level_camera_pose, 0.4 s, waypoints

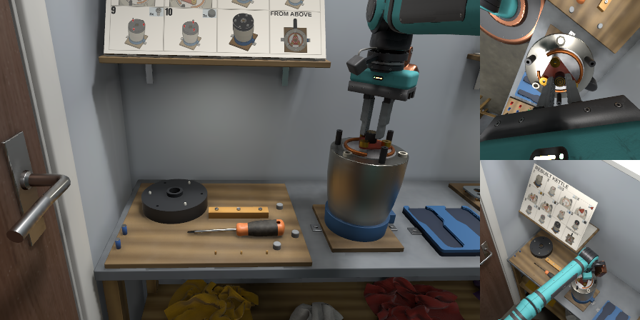R 271 217 653, 0 100 0, -74 0 68, 21. Base. Camera 451, 1 41 91, 100 -3 0
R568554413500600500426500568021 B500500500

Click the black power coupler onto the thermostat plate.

R568554413500600500426500568036
